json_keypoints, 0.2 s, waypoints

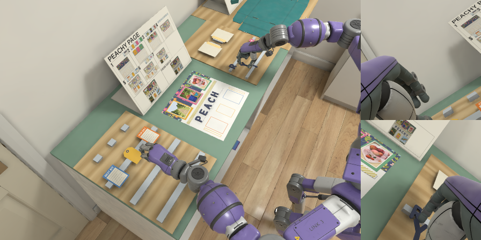R 604 -299 65, 0 0 -100, 100 2 0, 18, tips 15 23 124, 15 69 125, 6 44 69, -10 41 61. L 695 357 103, 71 1 -71, -71 -1 -71, 20, tips 15 -30 125, 24 -65 125, 6 -65 125, -10 -40 66. Base. Camera 364 666 947, 30 -48 -82, -85 -53 0
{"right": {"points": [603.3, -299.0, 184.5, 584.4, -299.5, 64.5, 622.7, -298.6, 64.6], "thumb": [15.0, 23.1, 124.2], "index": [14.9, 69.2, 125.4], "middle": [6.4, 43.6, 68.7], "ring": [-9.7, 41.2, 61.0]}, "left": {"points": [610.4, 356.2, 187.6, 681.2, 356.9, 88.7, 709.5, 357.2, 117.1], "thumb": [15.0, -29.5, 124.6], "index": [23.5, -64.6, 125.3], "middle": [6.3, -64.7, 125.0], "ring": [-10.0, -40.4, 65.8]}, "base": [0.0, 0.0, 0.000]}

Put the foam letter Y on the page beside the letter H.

{"right": {"points": [618.5, -249.5, 185.0, 607.4, -249.8, 64.9, 630.4, -249.1, 65.0], "thumb": [15.1, 27.8, 123.4], "index": [15.5, 64.2, 124.4], "middle": [6.3, 43.6, 69.3], "ring": [-9.7, 41.3, 61.0]}, "left": {"points": [610.3, 356.4, 188.4, 681.1, 357.1, 89.5, 709.5, 357.4, 118.0], "thumb": [15.0, -28.8, 124.7], "ring": [-10.0, -40.4, 65.9]}}
